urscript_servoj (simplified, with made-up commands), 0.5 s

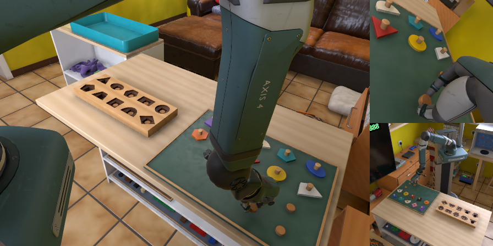R joints 83 58 121 -36 0, 132 -460 39, 0 0 -100, 12 -99 0, 8, tips 15 31 124, 15 65 126, 7 44 72. Torso joints 729. Base. Camera -133 -208 559, 74 -18 -64, -20 -98 5
servoj([1.4471, 1.0101, 2.1156, -0.6346, 0.0024])
rq_move(233)
set_thumb([0.015, 0.031, 0.124])
set_index([0.015, 0.065, 0.126])
set_middle([0.007, 0.044, 0.072])
set_torso([0.729])
set_base([0.000, 0.000, 0.0000])

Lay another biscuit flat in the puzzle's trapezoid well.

servoj([1.2462, 0.9079, 2.2635, -0.6734, -0.0030])
rq_move(242)
set_thumb([0.015, 0.034, 0.125])
set_index([0.016, 0.063, 0.125])
set_middle([0.007, 0.044, 0.071])
set_base([0.000, 0.000, 0.0005])
